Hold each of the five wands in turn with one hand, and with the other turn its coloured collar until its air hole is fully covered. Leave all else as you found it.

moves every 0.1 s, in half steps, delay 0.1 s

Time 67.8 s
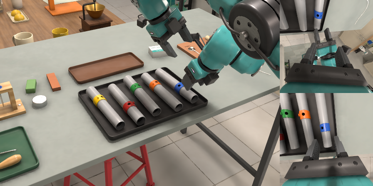C535 R546635461474587541585500553044 L535604462557582500570452553056

hold
R499512497
R498526495
R498542495
R499548497
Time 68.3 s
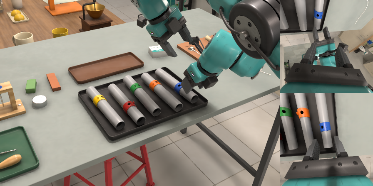C535 R545638460474587541585500553044 L535604462557582500570451553056

R498542499
R501532498502500501460
R502520501502500501460
R502510501500500500460
hold
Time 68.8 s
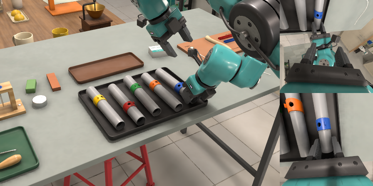C535 R546647460474587542585500553032 L535604462557582500570452553056

hold
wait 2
R500496500
R500490500
R500478500
R500468500
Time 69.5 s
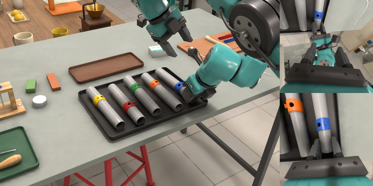C535 R546646460474587541585500553031 L535604462557582500570452553056

R501460498499498502500
R503454497499496506500
R506448492499494513500 L502504501
R509446489499490517500 L506508501
R514446484498486523500 L511514500
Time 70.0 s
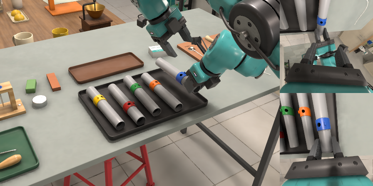C535 R546635459468586540583505556031 L535604462557582500570451553056

R514446482499484528500 L513518499
R514450484498486525500 L515522500
R511460485497488521500 L513520499
R509474491498490514500 L509514500
R507484494499494508500 L504508500
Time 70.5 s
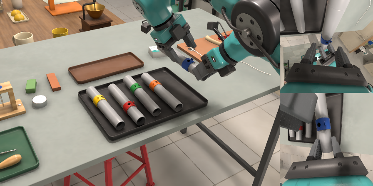C535 R550621454446577534573522565031 L539609462557582500570451553056

hold
hold
L500500500
hold
L502500501500502500500
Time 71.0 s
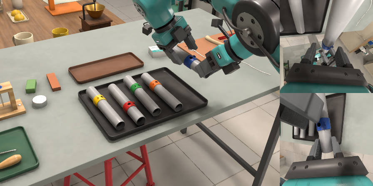C535 R551619454443576532570525567031 L540610462557582500570451553056

L507506503
L513516506
L521526507500502500500
L526534505
L523532502
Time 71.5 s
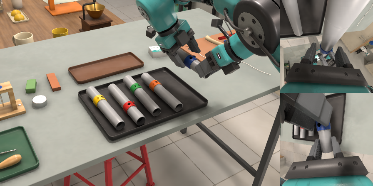C535 R551619454443576532570525567031 L543614463557582499571451552056

L518524499500500500460
L511514500500500500460
L504506500500500500460
L502502501500500500460
L502500501500500500490
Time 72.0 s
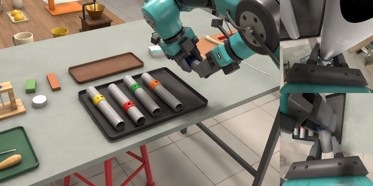C535 R551620454443576532570525567031 L546619463557582499571451552038

L502500501500500500490
L502500501500500500490
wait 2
L502500501509502491500
L502500501516502483500
L502500501520504478500
L504500502522506475500
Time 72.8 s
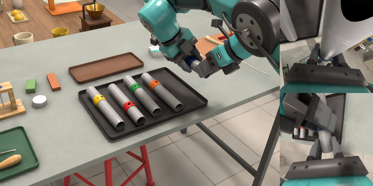C535 R551620454443576532570525567031 L547619463564577504567442546038

L504500502523506473500
L504498500526506472500
L503498499526506472500
L502498501524506471500
L502500501524506471500
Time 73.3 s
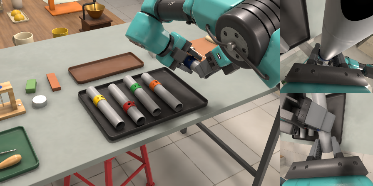C535 R551620454443576531570525567031 L547618463582555516550418527038

L504500500526506472500
L503500499526506472500
L503498499523506473500
L503500499521506477500
R500496500503500503500 L503500499517504481500
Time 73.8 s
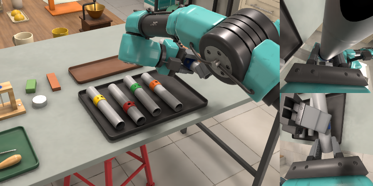C535 R551620454443576531570525567031 L547617464594528520527404505038

L503502499513504486500
L503502499509502491500
L501502498504502495500
R500500500500500500500 L500500500500500500500
hold
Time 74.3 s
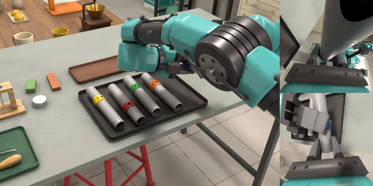C535 R551620454444576532570524567031 L547616463596518521519402497038

hold
hold
hold
L500500500500500500518
hold
hold
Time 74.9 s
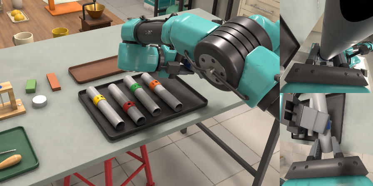C535 R551620454444576532570524567031 L547617464596518521519402497046

hold
hold
L495498498
L488498497
L474496495
L458494492
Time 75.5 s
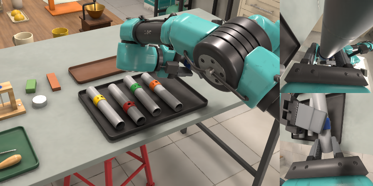C535 R551620454444576532570524567031 L546616463596518521519402497056

R499504502501502498500 L445498491499496502500
R496512505501504494500 L437504494499494502500
R491526509501508487500 L431512498499490502500
R486540516502512481500 L426522498500488504500
R483550519502514475500 L432524501500486504500
